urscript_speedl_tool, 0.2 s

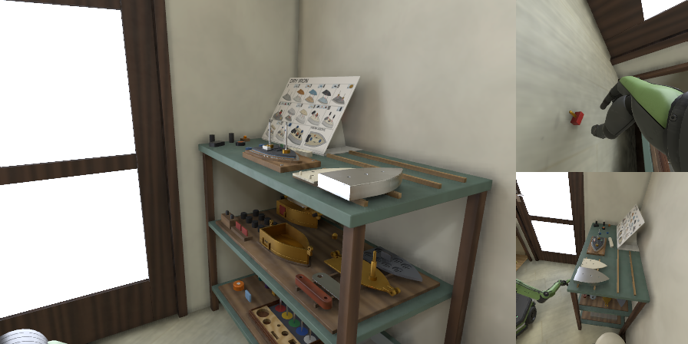R -225 970 931, 47 85 23, -41 -3 91, 23, tips 15 20 125, 15 73 125, 7 44 74, -10 40 66. Base. Camera 1050, 0 26 97, 100 1 0

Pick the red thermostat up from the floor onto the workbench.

speedl(in_tool([0.013, 0.002, 0.024, -0.05, 0.00, -0.07]), a=5)
rq_move(193)
set_thumb([0.000, 0.000, 0.000])
set_index([0.000, 0.000, 0.000])
set_middle([0.000, 0.000, 0.000])
set_ring([0.000, 0.000, 0.000])
set_base([0.000, 0.000, 0.00])
